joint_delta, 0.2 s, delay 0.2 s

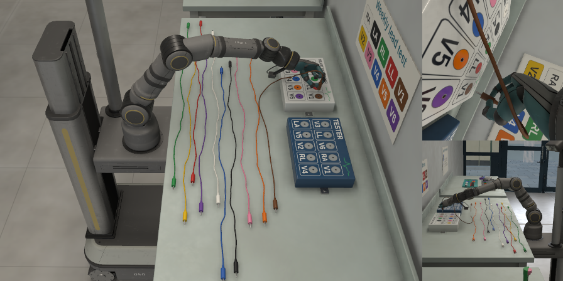R joints 3 27 21 81 -81 29 10, 681 39 944, 54 -69 -48, 79 61 0, 2, tips 15 28 90, 16 49 92, 5 37 53. Torso joints 358. Base. Camera 333 -1155 1917, -1 69 -72, 100 1 -1

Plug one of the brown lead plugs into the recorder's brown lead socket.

R497506493498483495511498t500504498i501496498m500500500 B500500500
